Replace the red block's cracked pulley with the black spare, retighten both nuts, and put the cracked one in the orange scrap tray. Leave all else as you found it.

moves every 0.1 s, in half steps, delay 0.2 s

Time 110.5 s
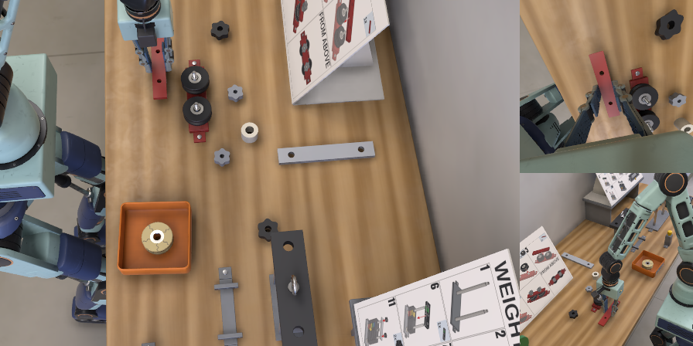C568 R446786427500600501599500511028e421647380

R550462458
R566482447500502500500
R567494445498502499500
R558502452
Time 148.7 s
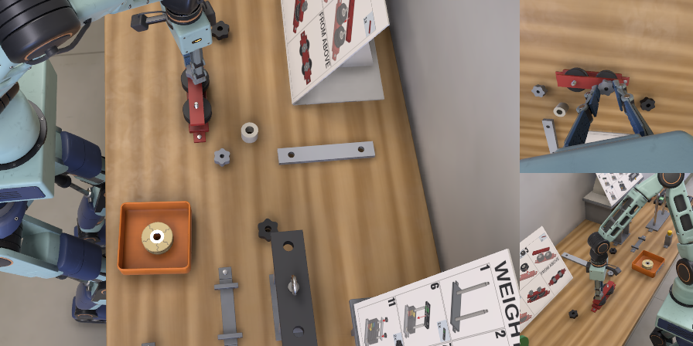C568 R465779419500600500456500590032e432655358

R500500500500506500500
R500500500500546500500
R500500500500586500500
R500500500502606501500
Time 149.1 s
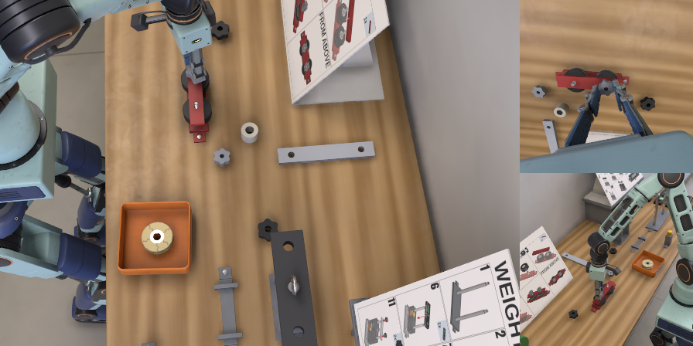C568 R465779419500600500458500591029e432655359

R499500502502606501500
R499500502501606498500
R499502502501608498500
R498502503503608499500
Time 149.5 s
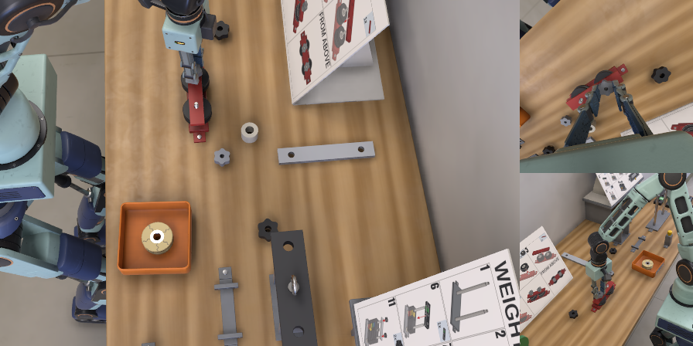C568 R465779419499600500529500596029e427650366

R500502504503608499500
R500502504501608498500
R500502504501608498500
R501502506501606498500
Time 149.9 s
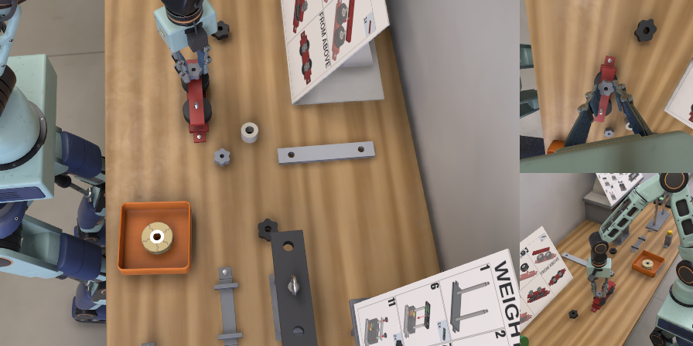C568 R465779419499600500590501544029e423648373

R501502506501608498500
R501502506501608498500
R503502507501606498500
R504502505501606498500
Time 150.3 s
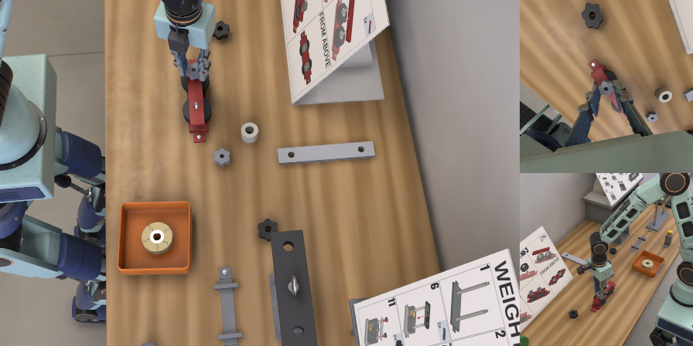C568 R465779419499600500593501463029e420646378

R504502505501606498500
R504502505501606498500
R505502503501606498500
R505502503501606498500
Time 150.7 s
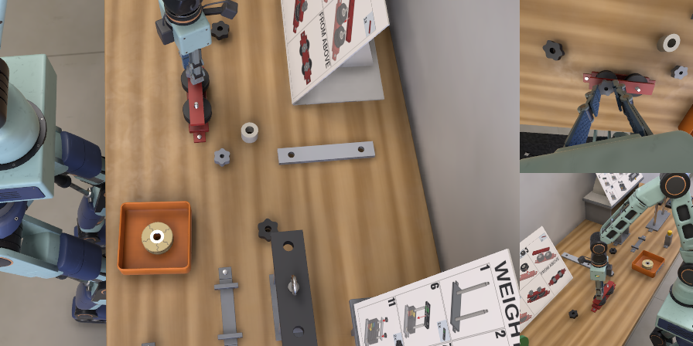C568 R465779419499600500537500407029e417646382

R503502502501604498500
R504502500501586498500
R504502500499570497500
R504502500499562497500
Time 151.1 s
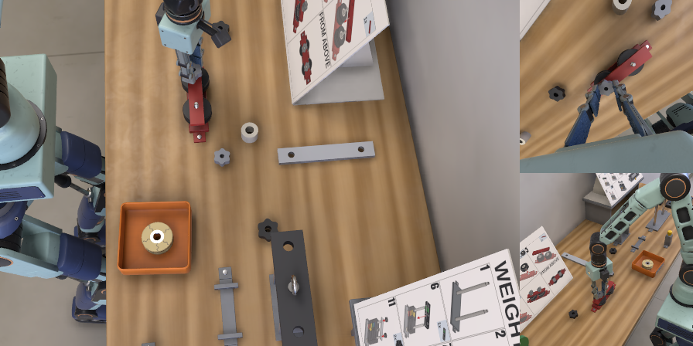C568 R465779419499600500458500409029e415645386

R503502499499560497500
R503502499501560498500
R503502499501560498500
R503502499499538497500
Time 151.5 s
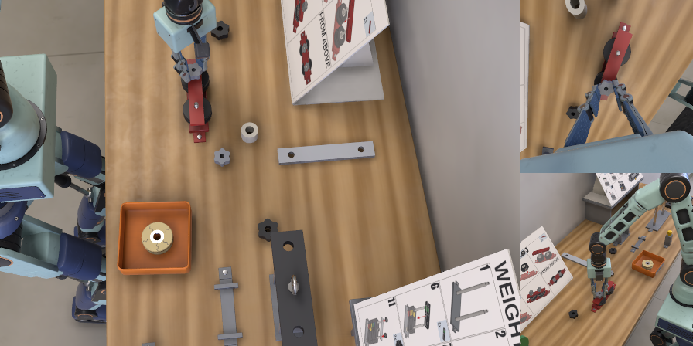C568 R465779420499600500420499440029e414645388

hold
R501502498
hold
R501502498499506497500
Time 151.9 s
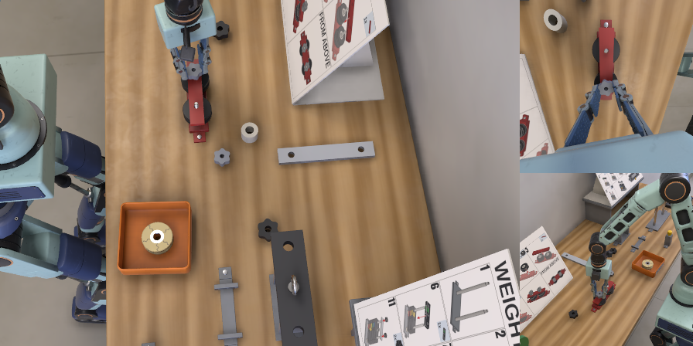C568 R465779420499600500407499464029e414645389

R501502498499514497500
R501502498499520497500
R501502498499516497500
hold
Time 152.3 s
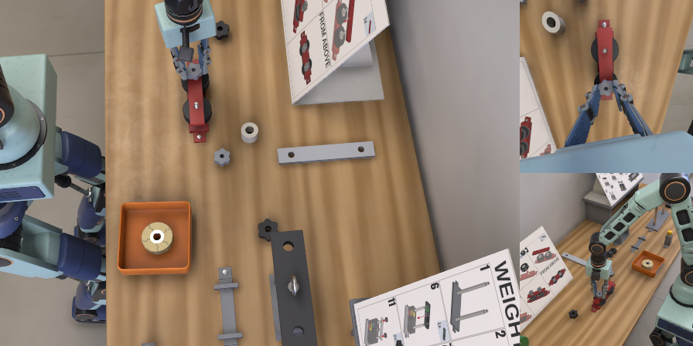C568 R465779420499600500405499468029e414645389

hold
R501502498499506497514
hold
hold
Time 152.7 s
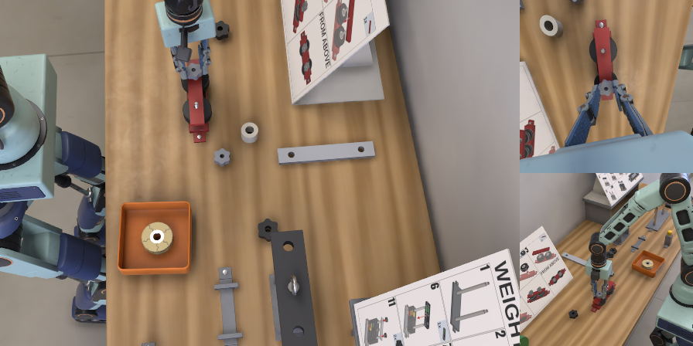C568 R465779420499600500404499472029e414645389

R500500500500500500500
R500496500
R500480500500492500500
R500464496500480500500
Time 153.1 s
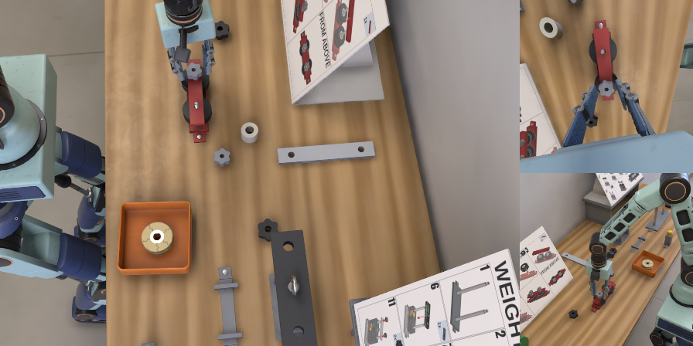C568 R465780419500600500404500473043e413645389

R508468476500450500500
R515478457500418500500
R520490444499404502500
R521496440497398501500
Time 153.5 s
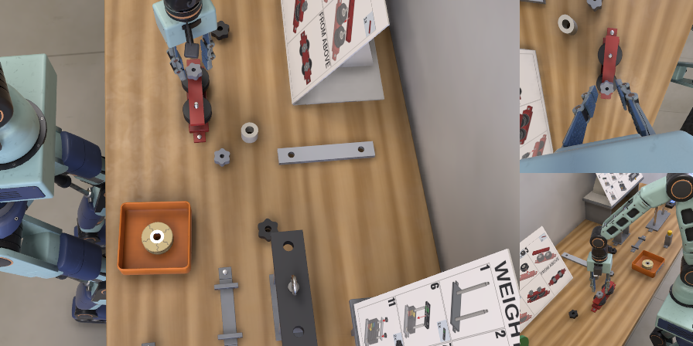C568 R467773416500600501415500447043e410644386

R522500438498398499500
R522500438500398500500
R522500438499398502500
R524502439497398501500e514502471
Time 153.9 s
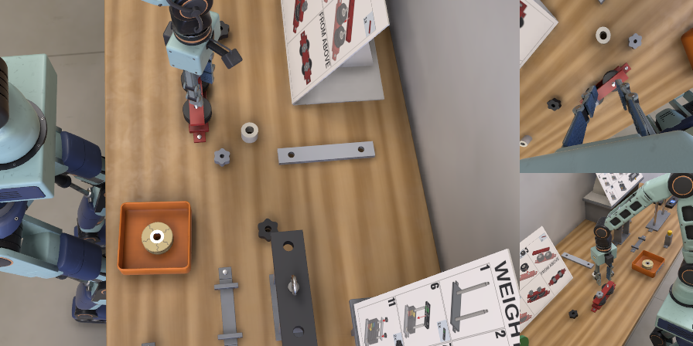C568 R471772403500600501476501403043e410643381

R522502438498398499500
R523500437500396500500
R522504438500396500500
R520512442498396499500
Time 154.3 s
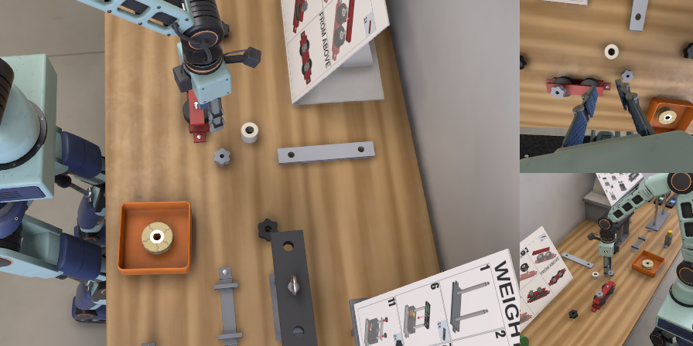C568 R476773389500600501551501414043e412644375

R516526451498400499500
R513538468498410499500
R508540484498434499500
R503532495498460499500
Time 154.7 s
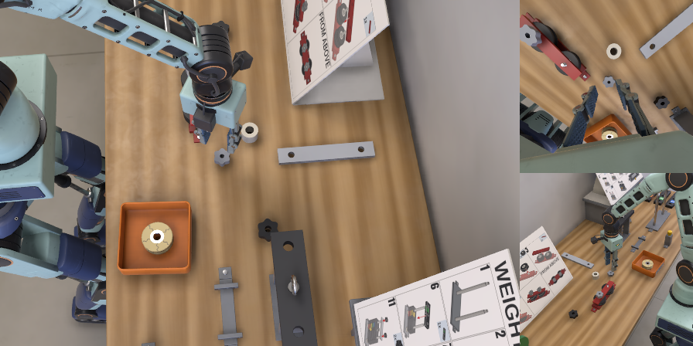C568 R480777378500600501596500473043e416645368

R500518500500482500500
hold
hold
hold
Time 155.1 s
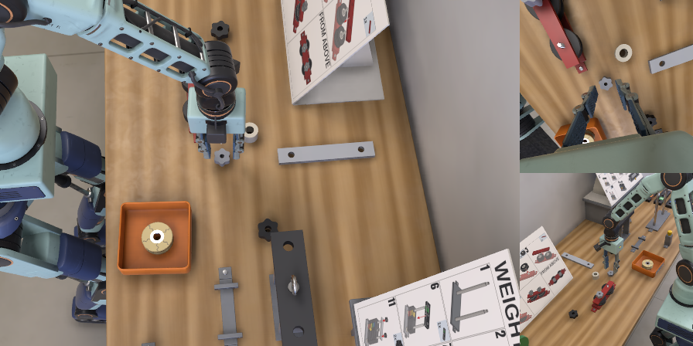C568 R481783376500600500600500500043e422648365

hold
R498518503
R499536506498498499500
R500538504
R500526500
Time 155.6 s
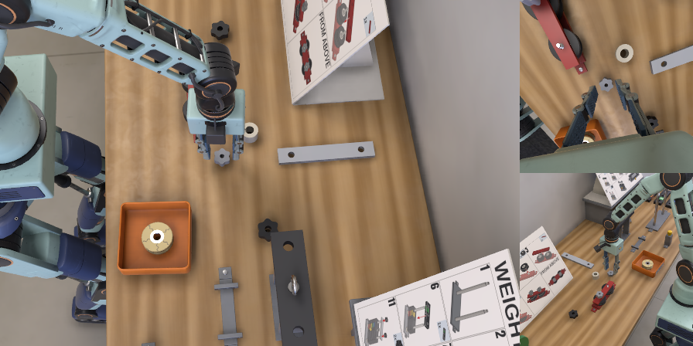C568 R480785377500600500600500500043e423648365

R498512499
hold
hold
hold
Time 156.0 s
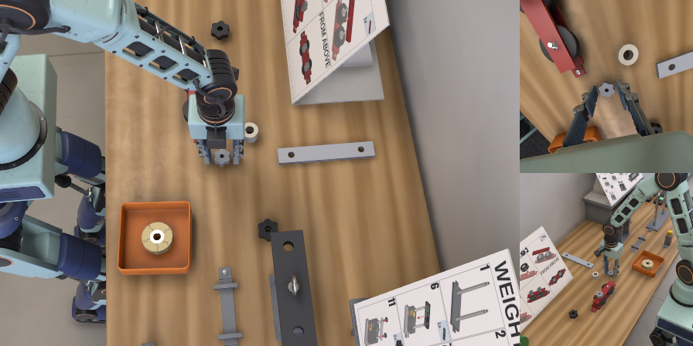C568 R480790377500600500600500500043e427651365

R502500501500500500479
hold
hold
hold
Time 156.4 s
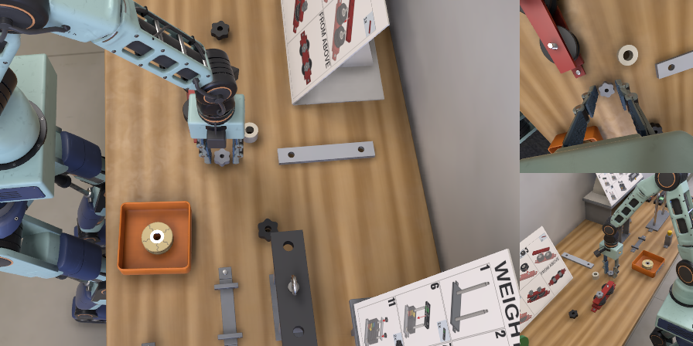C568 R481790377500600500600500500038e427651365

hold
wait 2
R500500500500500500490
hold
hold
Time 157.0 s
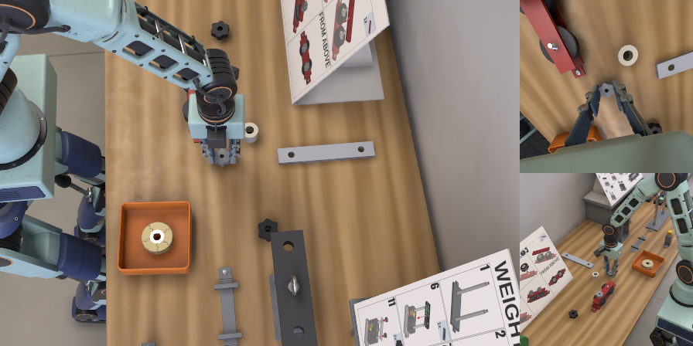C568 R481790377500600500600500500029e427651365

hold
hold
R499482497500490500500
R499464497502476501500
R500446500500450500500
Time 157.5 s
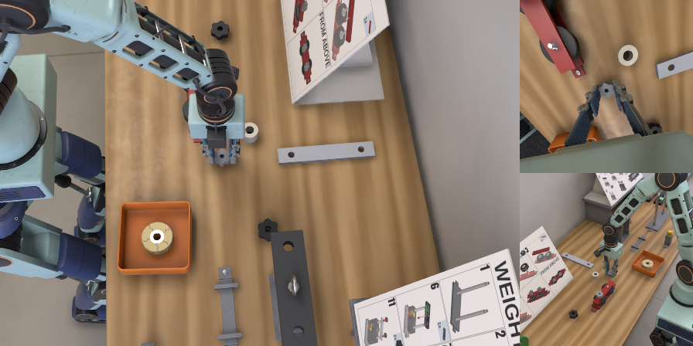C568 R480790377500600500600500501029e427651365

R498440503500424500500
R488442519499410502500
R480452537499404502500
R473474551499404502500
